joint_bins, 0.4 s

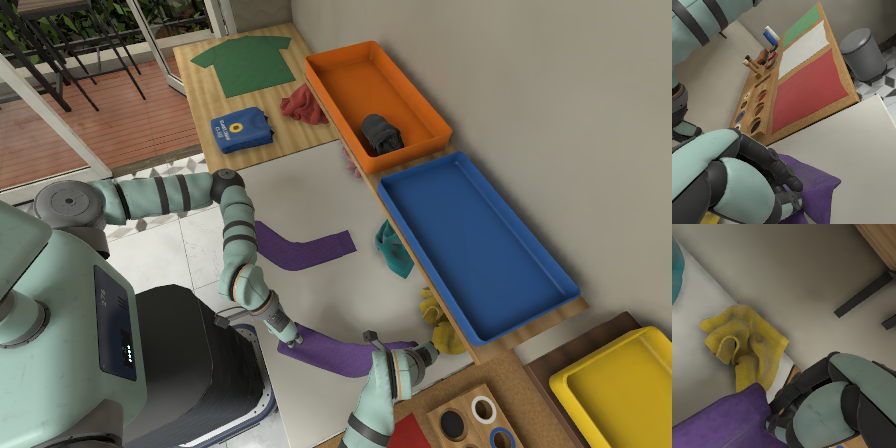R joints 56 54 -39 92 69 -86 69, 614 -262 937, 2 0 -100, 100 -4 2, 0, tips 14 37 102, 18 48 105, 4 46 104. L joints 73 24 -65 116 72 -86 67, 365 -107 939, 1 -3 -100, -50 86 -3, 0, tips 13 -36 103, 19 -46 105, 4 -46 104. Torso joints 245. Base. Camera 403 -276 1696, 21 46 -86, 91 -40 1

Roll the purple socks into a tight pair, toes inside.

128 129 129 130 128 127 129 0 128 128 128 128 128 128 128 128 128 129 128 128 129 129 127 130 0 128 128 128 128 128 128 128 128 128 127 128 128 128
